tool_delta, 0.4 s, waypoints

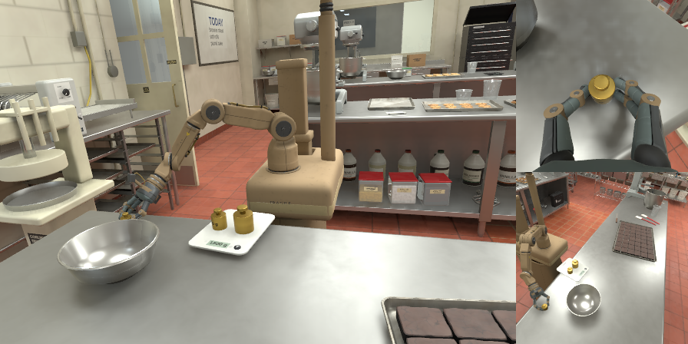R -433 442 935, -56 58 -60, -73 0 68, 29, tips 0 -22 122, 10 21 123, -10 21 123. Camera 464, -3 33 95, 100 8 0

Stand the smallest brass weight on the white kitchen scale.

R500500500500500500482t500527487i500478492m500478491
